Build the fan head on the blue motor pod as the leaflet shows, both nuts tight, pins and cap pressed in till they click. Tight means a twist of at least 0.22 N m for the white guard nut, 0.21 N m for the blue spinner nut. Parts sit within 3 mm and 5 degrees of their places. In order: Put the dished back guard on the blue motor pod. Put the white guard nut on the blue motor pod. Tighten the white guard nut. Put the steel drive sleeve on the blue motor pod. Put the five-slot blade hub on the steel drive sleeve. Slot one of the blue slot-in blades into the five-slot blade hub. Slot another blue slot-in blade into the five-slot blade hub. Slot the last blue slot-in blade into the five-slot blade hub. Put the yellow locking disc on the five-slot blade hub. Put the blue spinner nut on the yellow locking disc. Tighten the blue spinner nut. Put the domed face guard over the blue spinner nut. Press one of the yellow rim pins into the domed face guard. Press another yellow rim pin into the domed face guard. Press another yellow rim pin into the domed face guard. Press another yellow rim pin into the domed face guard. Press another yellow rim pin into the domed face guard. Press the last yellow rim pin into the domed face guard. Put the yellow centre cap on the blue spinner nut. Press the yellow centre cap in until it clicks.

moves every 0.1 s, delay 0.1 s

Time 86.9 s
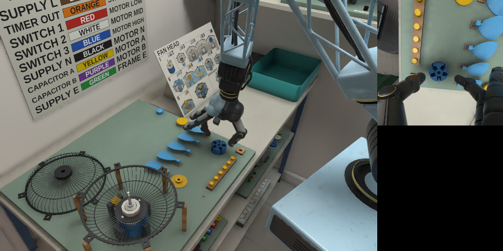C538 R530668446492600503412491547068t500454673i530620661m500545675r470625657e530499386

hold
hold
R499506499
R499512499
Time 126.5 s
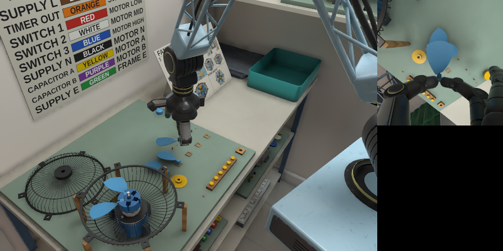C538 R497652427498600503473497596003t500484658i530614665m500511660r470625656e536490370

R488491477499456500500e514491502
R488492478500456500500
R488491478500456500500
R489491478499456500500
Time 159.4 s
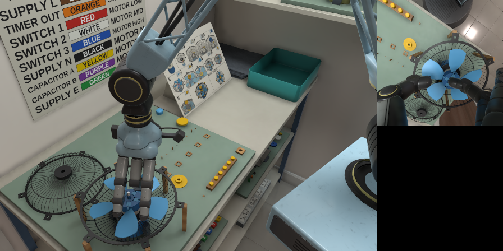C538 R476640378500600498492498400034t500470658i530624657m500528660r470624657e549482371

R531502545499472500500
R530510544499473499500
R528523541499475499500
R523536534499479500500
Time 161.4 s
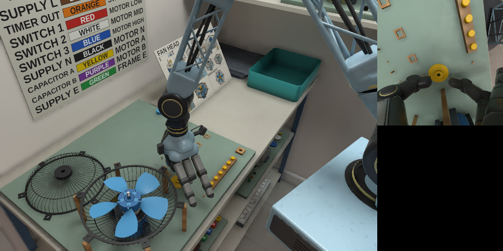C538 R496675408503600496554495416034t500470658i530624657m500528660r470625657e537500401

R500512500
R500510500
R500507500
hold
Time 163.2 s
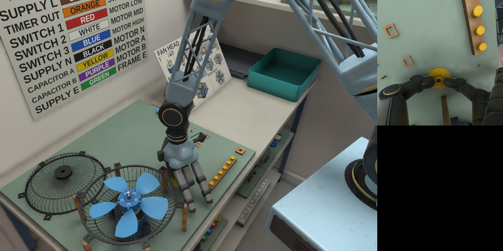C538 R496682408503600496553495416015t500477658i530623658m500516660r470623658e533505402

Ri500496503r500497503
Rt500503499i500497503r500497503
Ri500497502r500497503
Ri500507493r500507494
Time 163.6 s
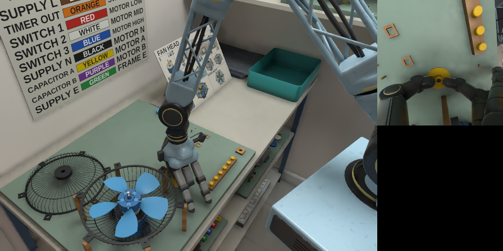C538 R496681408503600496553495416014t500478658i530619662m500515660r470619662e533505402

Ri500507493
Ri500507494
Ri500502499
hold
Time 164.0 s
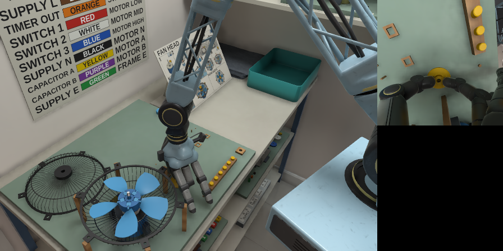C538 R496681408503600496553495416014t500478658i530625656m500515660r470625656e533505402

Ri500501499
hold
hold
hold
hold
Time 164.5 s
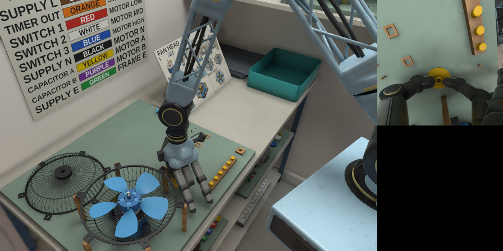C538 R496681408503600496553495416014t500478658i530626655m500515660r470626656e533505402

R500492500
R500481500
R501466500
R501454501
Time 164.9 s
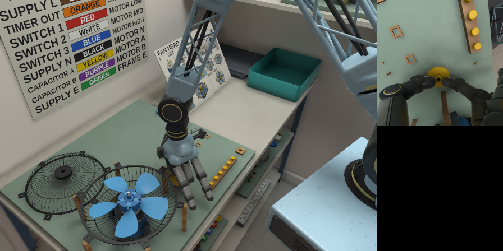C538 R496676407503600496553495416013t500478658i530626655m500514660r470626656e536502402

R500444500e539466481
R499439499
R494442492
R487449484500499499500
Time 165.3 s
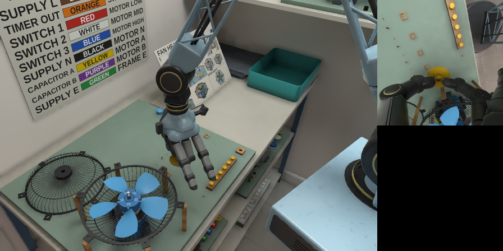C538 R496652407502600496554496416013t500478658i530626655m500514660r470626656e552488394

R477462471500498499500
R468474459499497499500
R462487452499497500500
R461495450499497500500
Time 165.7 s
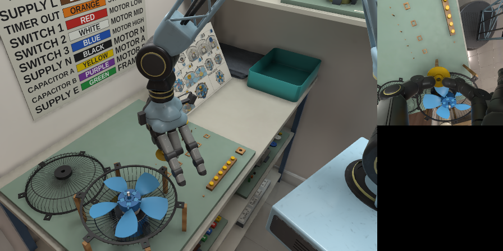C538 R483637391503600496557495418013t500478658i530626655m500514660r470626656e557482383

R462500451500497500500e474508485
R465502455500497500500e474509485
R472505463499497500500e477510489
R479507472e481509494
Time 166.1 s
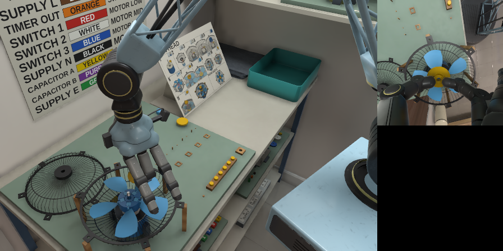C538 R469638371504600496560495420013t500478658i530626655m500514660r470626656e546486377

R488511485500499501500
R495513494500499501500
R499509499
hold
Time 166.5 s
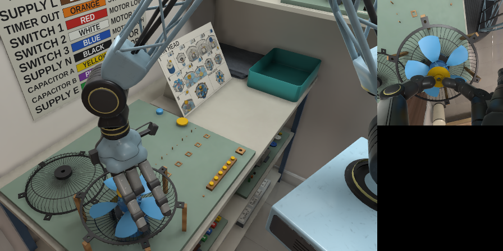C538 R466642367504600496561495421013t500478658i530626655m500514660r470626656e541488376

hold
hold
R501503500
R501505499
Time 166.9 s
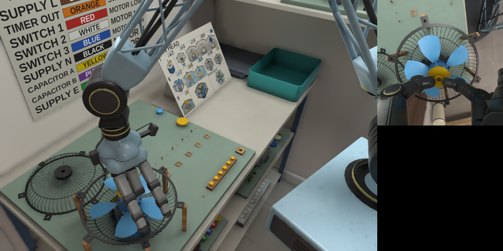C538 R466642367503600496561495421013t500478658i530626655m500514660r470626656e541489376

R501506499
R500504500
R500502500
hold
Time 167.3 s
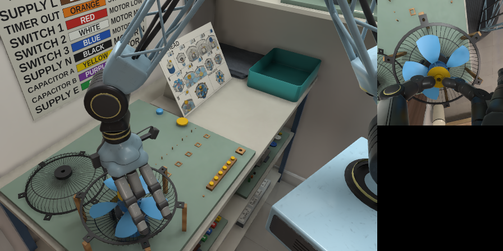C538 R466645367503600496561495421013t500478658i530626655m500514660r470626656e540489377

hold
hold
R500504500
R500509500
R500510500
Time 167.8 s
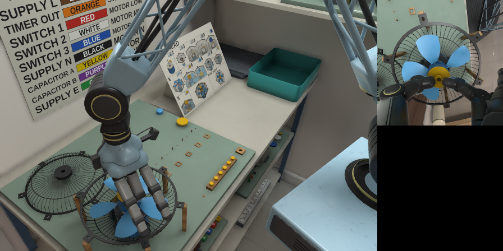C538 R466646367503600496561495421013t500478658i530626655m500514660r470626656e539490377

R501509500
R501507500500500501500
R500505500
hold
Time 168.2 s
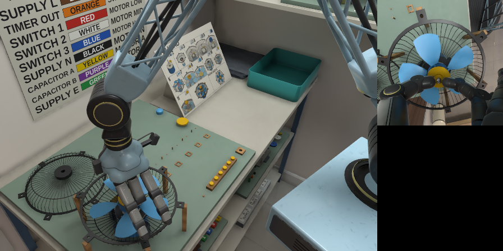C538 R466650367503600496561495421013t500478658i530626655m500514660r470626656e536492377

hold
Rt500502499m500497499
R501500501t500501500m500499500
Rt500499500m500501500
R500500500
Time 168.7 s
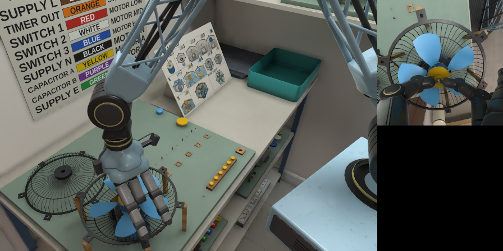C538 R466650367502600496561495421013t500478658i530626655m500514660r470626656e537492377

Rt500498500m500502500
R500498500t500498500
R500492500t500496500i500499501m500507500
R501484501t500493500m500509500r500499501
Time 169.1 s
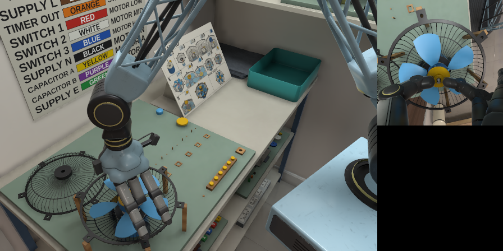C538 R466649367503600496561495421017t500476658i530626655m500516660r470626656e537492377

R501477503500502500500t500491500m500511500
R501473508499505500500t500491500i500499501m500510500
R501477522499513500500t500495500
R502485537499521500500t500499500
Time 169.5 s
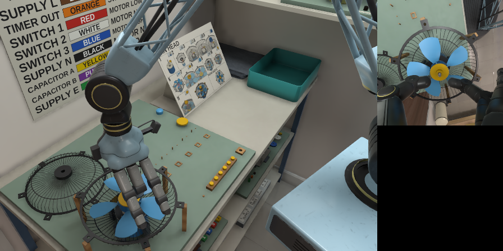C538 R466638371502600495553495416039t500467657i530625656m500529660r470625657e545486377

R504497551499528501500
R504507558499533502500
R505514561499535502500e497506515
R505516561499535501500
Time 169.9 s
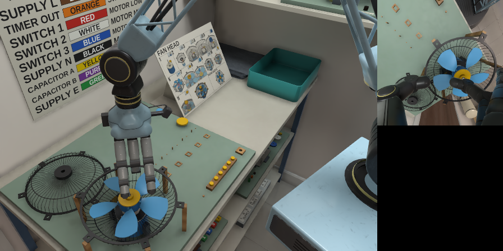C538 R467639391498600493516494402040t500467657i530625657m500531660r470625657e547486382

R505517560500535501500
R504517561501535502500
R505517561501534502500
R504517560501534502500
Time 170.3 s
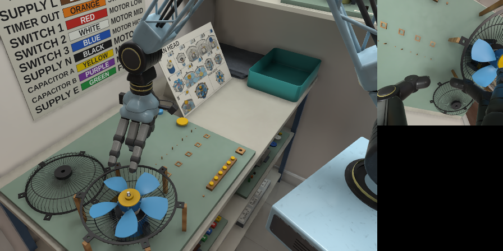C538 R468646417493600495465493407040t500467658i530625657m500531660r470625657e544491390

R504517560502535502500
R504517560502535502500
R504517559502534502500e483518511
R504517559502534502500
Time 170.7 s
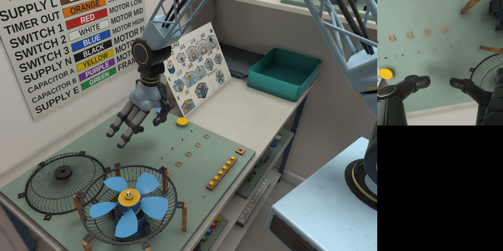C538 R469654443489599500423492437040t500467658i530625657m500531660r470625657e539497397

R503517559502535501500
R504517559503535501500
R503517559503534501500
R503517559503534501500
